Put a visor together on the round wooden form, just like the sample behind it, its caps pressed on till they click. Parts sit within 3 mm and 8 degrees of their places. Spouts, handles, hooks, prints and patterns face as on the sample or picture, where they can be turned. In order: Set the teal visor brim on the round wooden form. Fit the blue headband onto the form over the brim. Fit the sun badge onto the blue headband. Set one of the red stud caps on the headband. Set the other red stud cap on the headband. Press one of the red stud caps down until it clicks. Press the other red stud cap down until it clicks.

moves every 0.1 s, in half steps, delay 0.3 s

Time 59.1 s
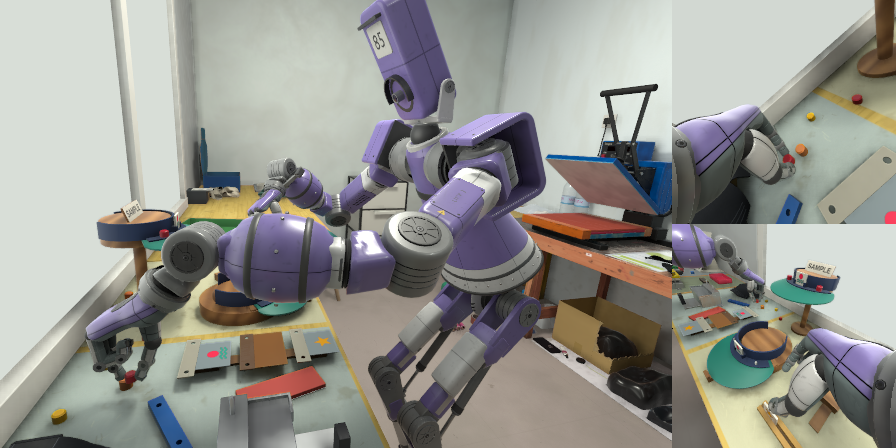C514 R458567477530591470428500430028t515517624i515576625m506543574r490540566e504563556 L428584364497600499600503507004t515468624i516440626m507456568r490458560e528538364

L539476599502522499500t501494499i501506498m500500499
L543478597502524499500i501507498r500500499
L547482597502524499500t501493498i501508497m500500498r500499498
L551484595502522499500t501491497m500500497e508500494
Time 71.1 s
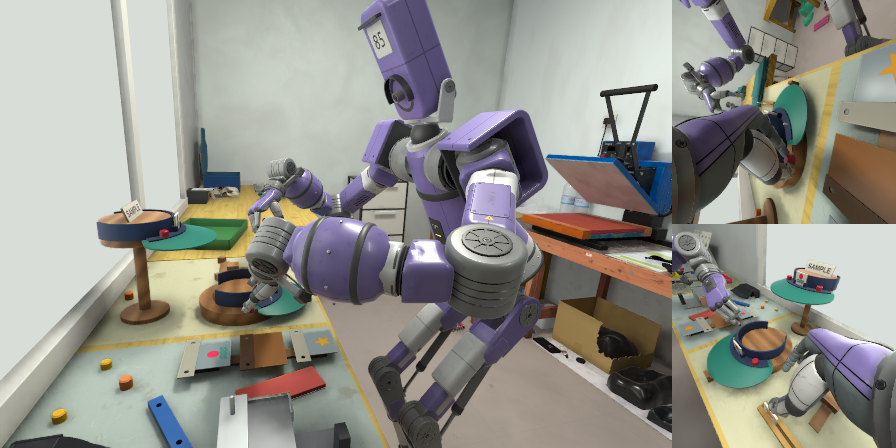C514 R458567477530591470428500430028t515517624i515576625m506543574r490540566e504563556 L464581411447582522466503406005t514468624i516442625m507455563r490457556e546539354

L502510529t501496499i500503499m500501501r500501501
L500510513500502500500m500501503r500501502
Lr500501503
L500500500500500500500m499500503
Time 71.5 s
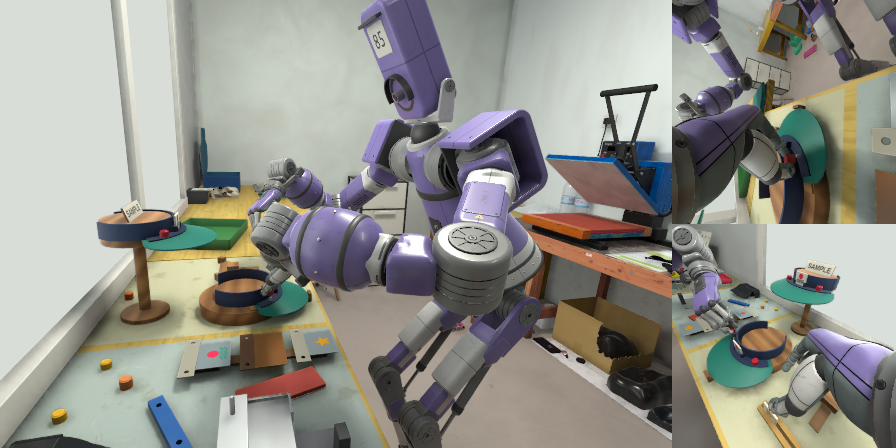C514 R458567477530591470428500430028t515517624i515576625m506543574r490540566e504563556 L467579422450582529455504411005t514468624i516441625m507455563r490457556e543540356

hold
hold
L500504500
L498506501
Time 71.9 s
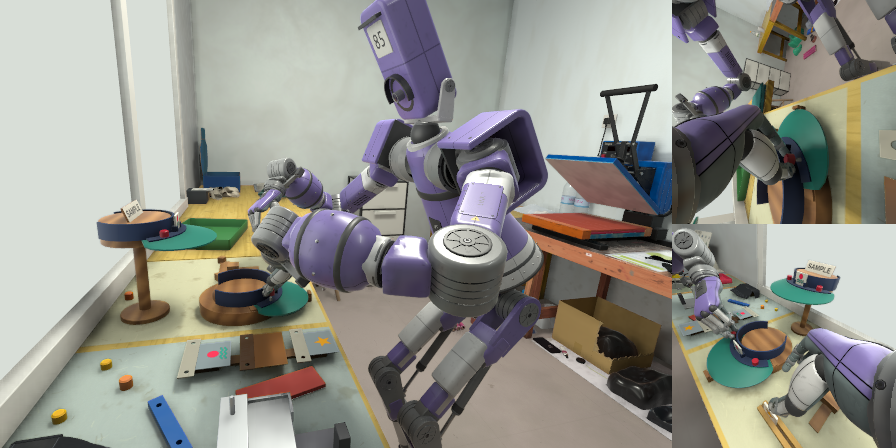C514 R458567477530591470428500430028t515517624i515576625m506543574r490540566e504562556 L468580424450582529454504411005t515468624i516441625m506456567r490458559e542541356

L498508501
L500508500
L500510500
L500508500
